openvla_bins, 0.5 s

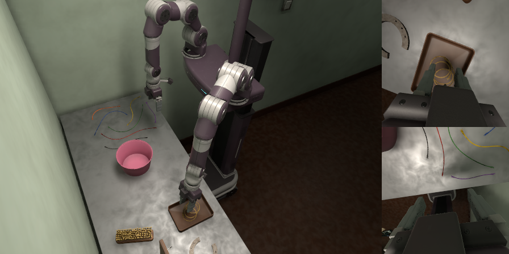R -195 -130 1481, -6 66 75, -50 -67 55, 94. L -20 349 1227, -18 82 55, -63 -53 58, 44. Base. Camera 1227, 6 -66 -75

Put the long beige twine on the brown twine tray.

128 128 128 128 128 128 255 148 86 108 153 95 90 153 128 128 128
